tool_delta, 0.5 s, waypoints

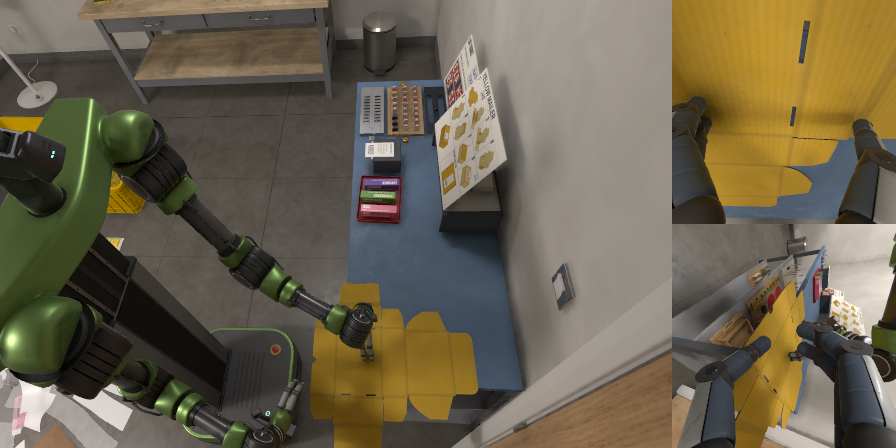R -224 1280 271, 33 37 87, 13 -93 35, 28, tips 0 -23 145, 12 22 147, -12 22 147. L -13 1336 460, 12 99 1, 6 -2 100, 126, tips 0 85 140, 12 -86 139, -12 -86 140. Base. Camera 2155, -7 83 55, 100 9 0

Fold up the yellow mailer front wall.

R502478527508500500499t500500500i500500499m500500499 L499498496499500499500t500489506i500511506m500512507 B500500500
